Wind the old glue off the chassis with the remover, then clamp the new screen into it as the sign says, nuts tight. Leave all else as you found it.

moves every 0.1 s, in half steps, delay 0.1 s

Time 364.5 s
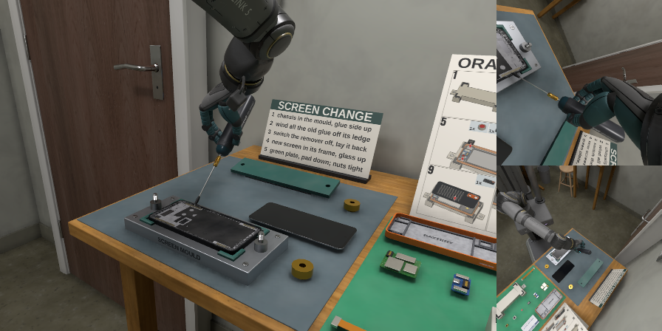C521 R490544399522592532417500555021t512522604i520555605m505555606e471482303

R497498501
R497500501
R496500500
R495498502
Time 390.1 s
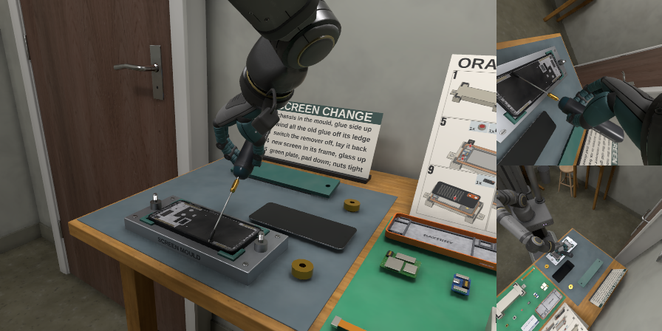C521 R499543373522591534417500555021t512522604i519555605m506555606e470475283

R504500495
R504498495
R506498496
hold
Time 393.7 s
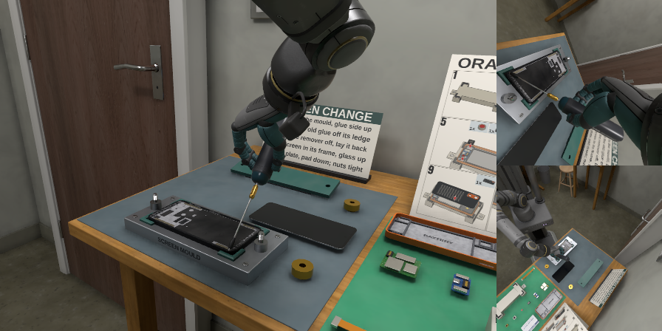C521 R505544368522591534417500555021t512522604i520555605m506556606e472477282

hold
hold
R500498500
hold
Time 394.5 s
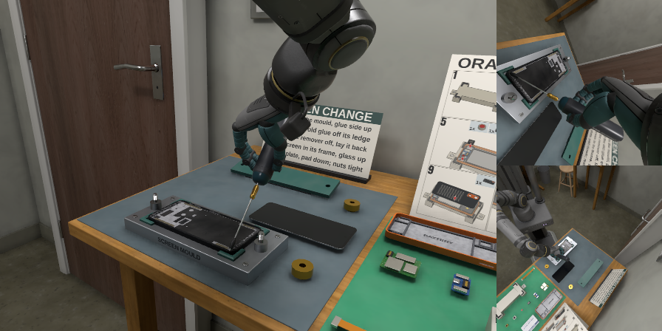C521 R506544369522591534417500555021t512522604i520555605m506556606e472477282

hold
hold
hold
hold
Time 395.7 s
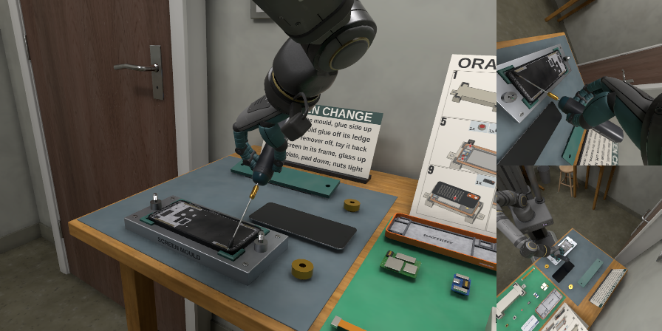C521 R506544369522591534417500555021t513522604i520555605m506555606e472478282

hold
hold
hold
hold
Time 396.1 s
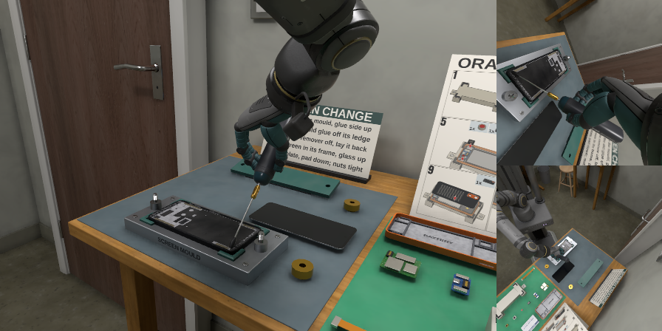C521 R506544369522591534417500555021t513522604i520555605m506555606e472478282

R499496497
R495492491
R494484489
R495478491
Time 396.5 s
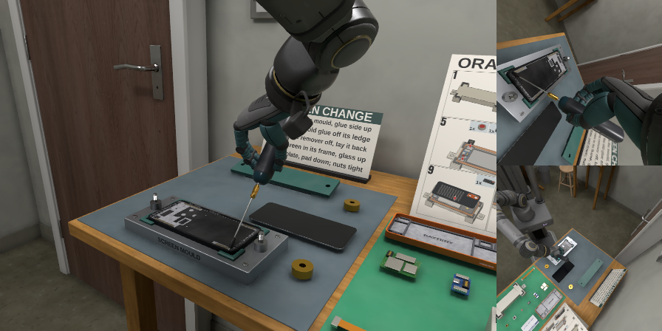C521 R506543368523591534417500555021t513522604i520555605m506555606e472477282

R498474499
R497470507
R495470515
R493476525
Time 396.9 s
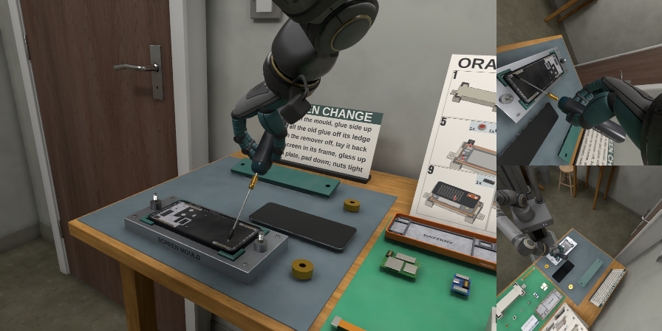C521 R505539368523591534417500555021t513522604i520555605m506555606e470475281

R494484530
hold
hold
hold
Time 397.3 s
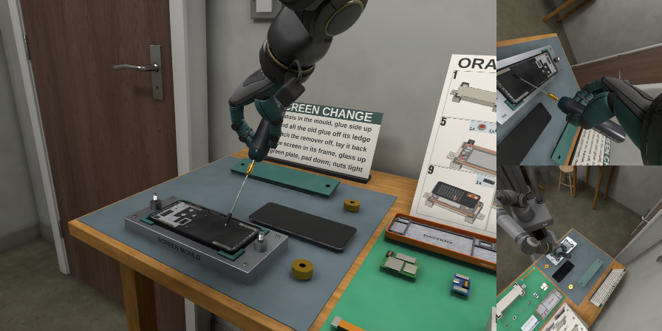C521 R504536372522591534417500555021t513522604i520555605m506555606e470475284

hold
hold
hold
hold
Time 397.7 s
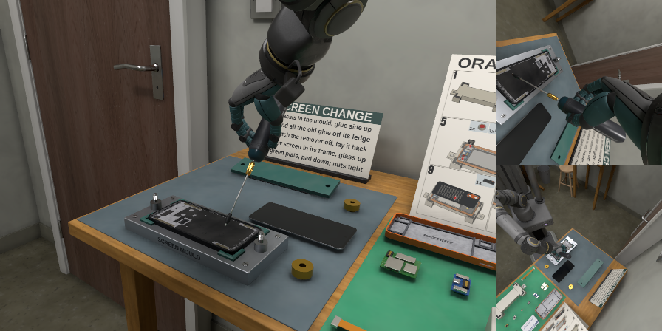C521 R504536372523591534417500555021t513522604i520555605m506555606e470475284

hold
R502498501t500516496m499491497
hold
hold
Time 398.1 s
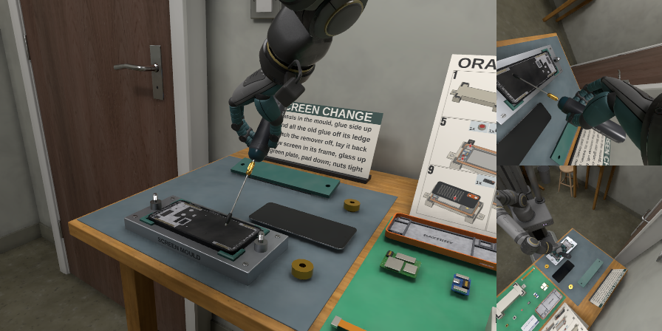C521 R504536372523591534417500555021t513522604i520555605m506555606e470476284

hold
hold
R488502523503500499500
R476504546505500498500
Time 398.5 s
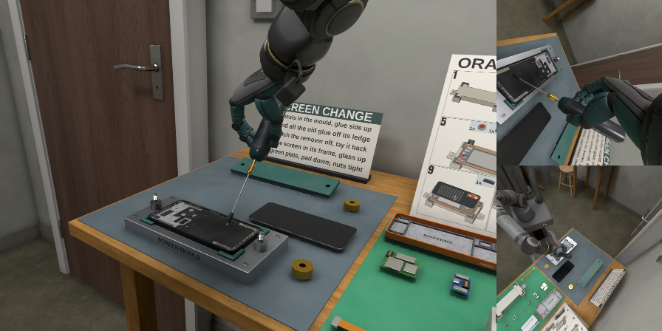C521 R504536373523591534417500555021t512521604i520555605m506555606e470476284

R465506566506500496500
R465506566506500496500
R473508554
R482510536503500497500
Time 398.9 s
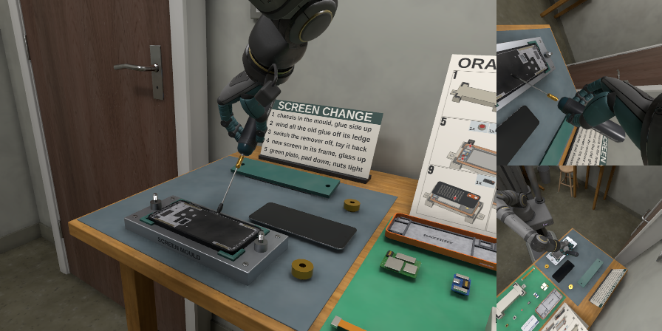C521 R499537383524590537417500555021t512521604i520555605m506555606e471477289

R492508518
R497504507
R503504508
R508508512
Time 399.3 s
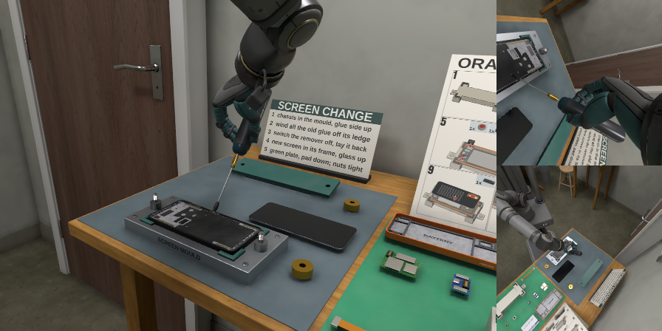C521 R498539387525589538417500555021t512521604i520555605m506555606e471478291

R511512516
R512514514
R510512513
R510514513
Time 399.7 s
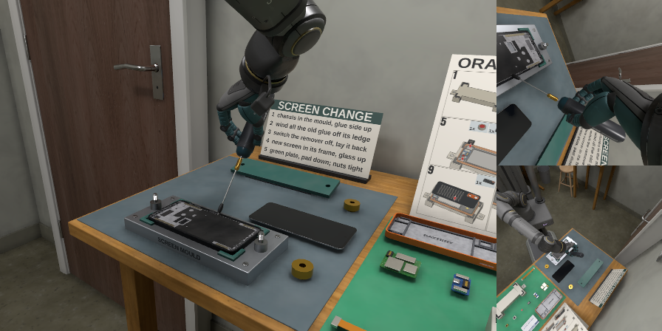C521 R499541390525589538417500555021t512521604i520555605m506555606e472480294

R508512512
R508512512
hold
hold
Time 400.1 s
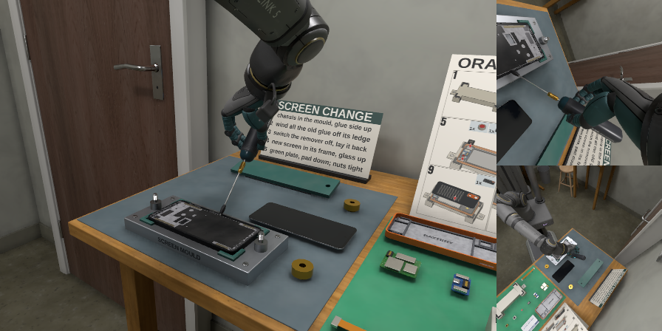C521 R501543392525589538417500555021t512522604i520555605m506555606e474483296

hold
hold
Rt503516495m499491496
hold
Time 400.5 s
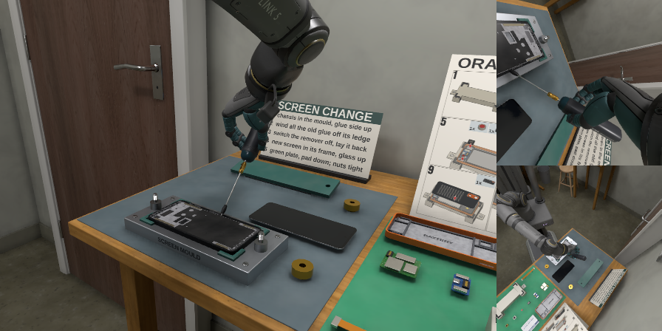C521 R501544392525589538417500555021t511522604i520555605m506555606e474483297

R501500498
R503500497502500501500
R504500495
R506498496
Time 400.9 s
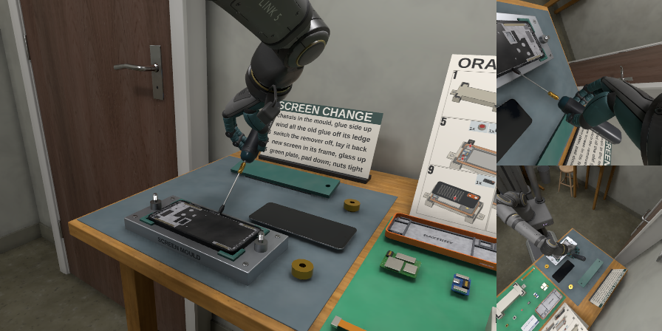C521 R501544392525589538417500555021t513522604i520555605m505555606e474483296

hold
hold
R501498498
hold
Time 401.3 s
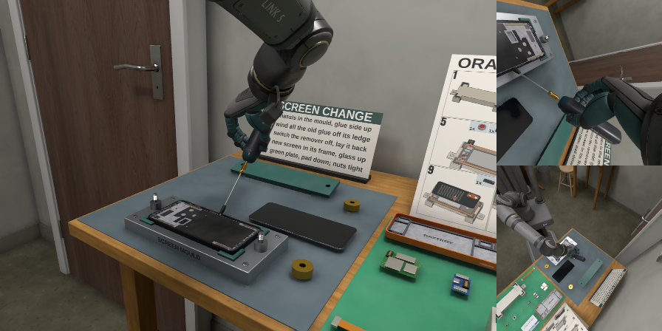C521 R502544392525589538417500555021t513522604i520555605m505555606e474483296

hold
R497498501
hold
R495498502
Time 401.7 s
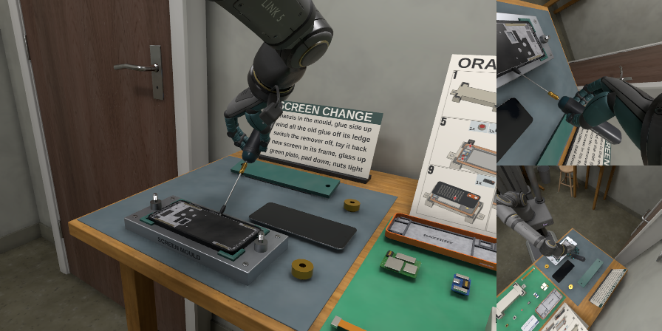C521 R501544392525589538417500555021t513522604i520555605m505555606e474483296

hold
R495498502t501516495
hold
R495500502
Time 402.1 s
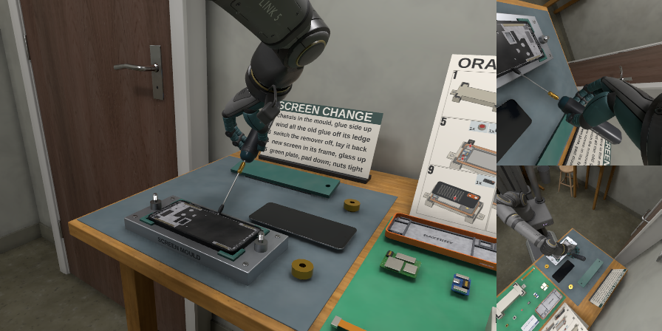C521 R501544392525589538417500555021t513521604i520555605m505555606e474483296

R497500503
R497498503
R497498503
R496498500
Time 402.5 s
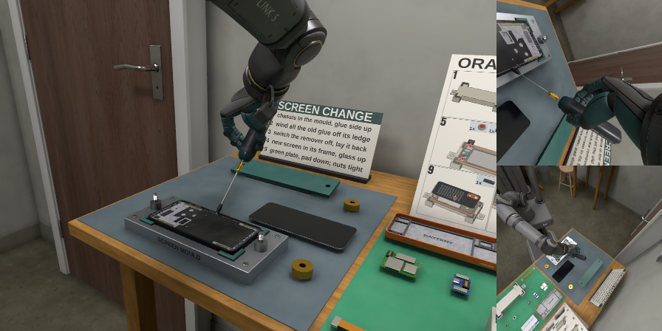C521 R500544393525589538417500555021t512521604i520555605m505555606e474483297

R496498500
R496498500
R497498503
R497500503
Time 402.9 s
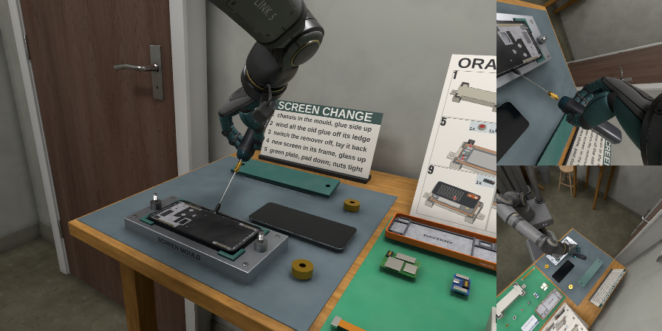C521 R499544393525589538417500555021t512521604i520555605m505555606e474483297

R497500503
R496500500
R496498500t500516496
R496498500
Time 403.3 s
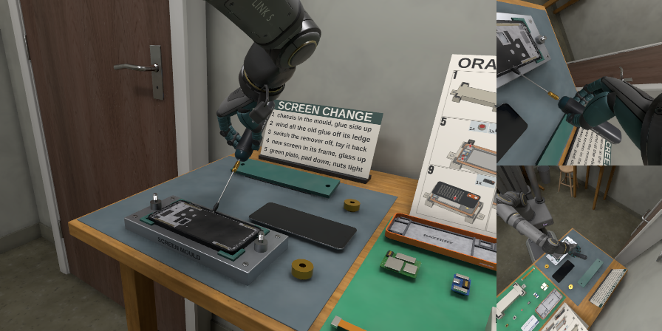C521 R498544394525589538417500555021t512521604i520555605m505555606e473483297

R497498503
R497498503
R497498503
R497498501
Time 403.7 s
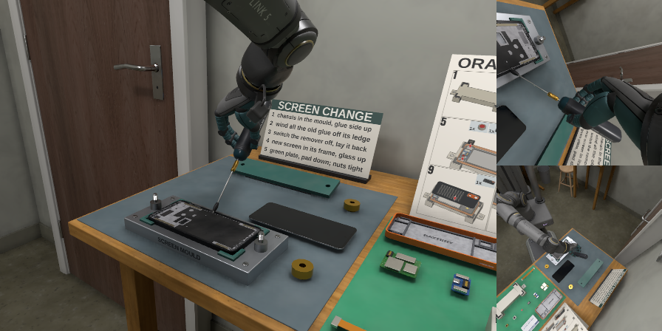C521 R498544394525589538417500555021t511521604i520554605m505555606e473482297

R496498500
R497498503
R497498503
R497498503
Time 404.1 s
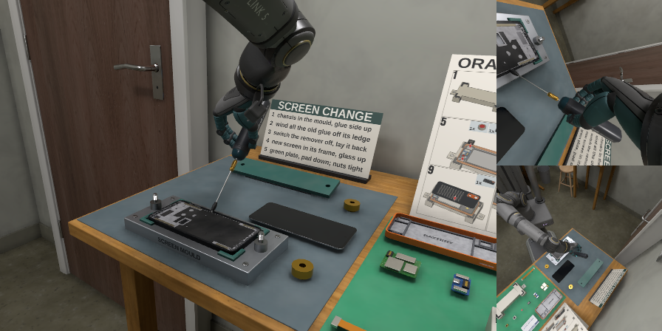C521 R497544395525589538417500555021t511521604i520554605m505555606e473482297

R496498500
R496498500
R495498502
hold
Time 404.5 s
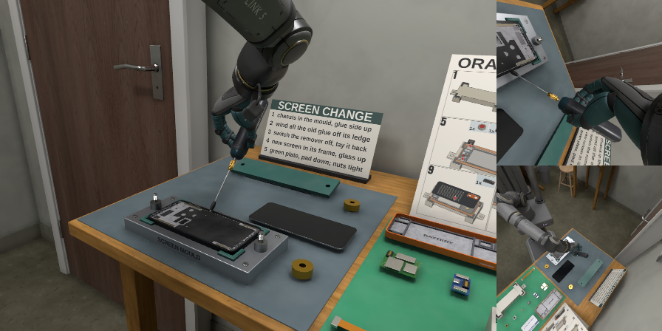C521 R496544395525589538417500555021t511521604i520554605m505555606e473482298

R495498502t503517495
hold
R495498502
hold
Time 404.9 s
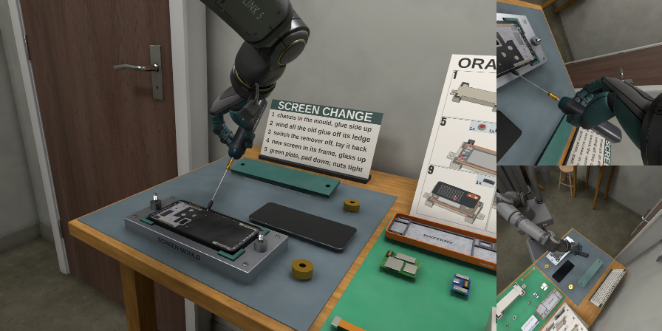C521 R495544396525589538417500555021t512521604i520554605m505555606e473482298

R497500501
R500500500501500498500
hold
R500498500
